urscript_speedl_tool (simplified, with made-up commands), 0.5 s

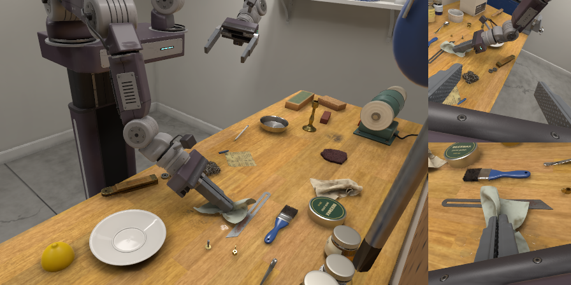R 60 477 551, 78 59 -22, -27 0 -96, 2. L 48 215 950, -39 44 -81, -91 -8 40, 110. Camera 1395, 3 49 87, 100 -6 0

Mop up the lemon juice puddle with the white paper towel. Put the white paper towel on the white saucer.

right: speedl(in_tool([0.000, -0.018, 0.000, 0.00, 0.00, 0.00]), a=5)
right: rq_move(249)
left: speedl(in_tool([0.000, 0.000, 0.000, 0.00, 0.00, 0.00]), a=5)
left: rq_move(0)
